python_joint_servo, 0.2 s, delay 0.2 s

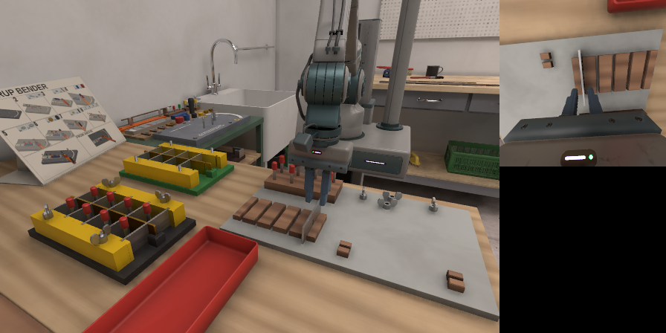R joints -2 30 5 110 -5 40 11, 533 48 77, 0 -1 -100, -2 -100 1, 18. Torso joints 503. Base. Camera 1043 167 371, -81 -43 -40, -46 89 -3
arm.servo_j([-0.034, 0.522, 0.087, 1.925, -0.079, 0.696, 0.190])
arm.gripper.move(0.018)
torso.move(0.503)
base.move(0.000, 0.000, 0.000)

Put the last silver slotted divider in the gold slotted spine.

arm.servo_j([-0.028, 0.579, 0.088, 1.939, -0.082, 0.623, 0.178])
